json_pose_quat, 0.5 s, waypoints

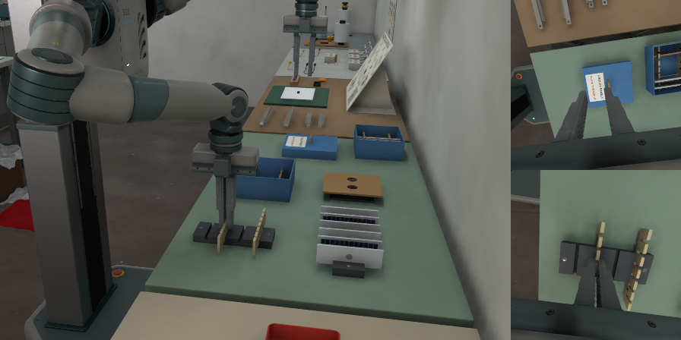R 459 -392 40, 0 0 -100, 100 0 0, 4. L 566 248 238, 0 -1 -100, 100 0 0, 30. Base. Camera 665 -1353 557, -14 92 -38, 99 16 2
{"right": {"position": [0.459, -0.392, 0.040], "rotation": [0.000, -0.707, -0.707, 0.000], "gripper": 0.004}, "left": {"position": [0.566, 0.248, 0.238], "rotation": [0.002, 0.707, 0.707, -0.003], "gripper": 0.030}, "base": [0.000, 0.000, 0.000]}

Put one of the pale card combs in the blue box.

{"right": {"position": [0.458, -0.392, 0.059], "rotation": [0.001, -0.708, -0.706, 0.003], "gripper": 0.000}, "left": {"position": [0.566, 0.247, 0.238]}, "base": [0.000, 0.001, 0.000]}
